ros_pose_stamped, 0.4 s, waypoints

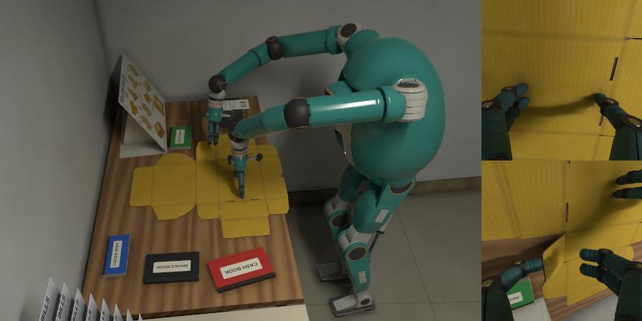R 583 -186 67, 20 32 -92, 3 94 34, 48, tips 0 -34 130, 12 32 130, -12 32 130. L 503 24 18, 0 -1 -100, 9 100 -1, 101, tips 0 59 146, 12 -59 147, -12 -59 147. Base. Camera 705 1414 1238, -12 -78 -62, -99 17 -3
right_pose: {position: {x: 0.5832, y: -0.1865, z: 0.0668}, orientation: {x: 0.034, y: 0.980, z: 0.168, w: 0.097}}
right_gripper: {position: 0.0484}
right_thumb: {thumb_x: 0.0000, thumb_y: -0.0336, thumb_z: 0.1296}
right_index: {index_x: 0.0115, index_y: 0.0315, index_z: 0.1305}
right_middle: {middle_x: -0.0115, middle_y: 0.0322, middle_z: 0.1303}
left_pose: {position: {x: 0.5029, y: 0.0245, z: 0.0184}, orientation: {x: -0.044, y: -0.999, z: 0.003, w: 0.001}}
left_gripper: {position: 0.1007}
left_thumb: {thumb_x: 0.0000, thumb_y: 0.0593, thumb_z: 0.1456}
left_index: {index_x: 0.0115, index_y: -0.0586, index_z: 0.1467}
left_middle: {middle_x: -0.0115, middle_y: -0.0585, middle_z: 0.1466}
base: {forward: 0.0000, left: 0.0000, turn_left: 0.000}

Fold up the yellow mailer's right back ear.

right_pose: {position: {x: 0.5902, y: -0.1241, z: 0.0833}, orientation: {x: 0.030, y: 0.976, z: 0.192, w: 0.094}}
right_gripper: {position: 0.0438}
right_thumb: {thumb_x: 0.0000, thumb_y: -0.0291, thumb_z: 0.1297}
right_index: {index_x: 0.0115, index_y: 0.0325, index_z: 0.1307}
right_middle: {middle_x: -0.0115, middle_y: 0.0324, middle_z: 0.1304}
left_pose: {position: {x: 0.5018, y: 0.0248, z: 0.0031}, orientation: {x: -0.043, y: -0.999, z: -0.003, w: 0.003}}
left_gripper: {position: 0.1028}
left_thumb: {thumb_x: 0.0000, thumb_y: 0.0578, thumb_z: 0.1460}
left_index: {index_x: 0.0115, index_y: -0.0613, index_z: 0.1466}
left_middle: {middle_x: -0.0115, middle_y: -0.0633, middle_z: 0.1465}
base: {forward: 0.0008, left: 0.0001, turn_left: 0.000}
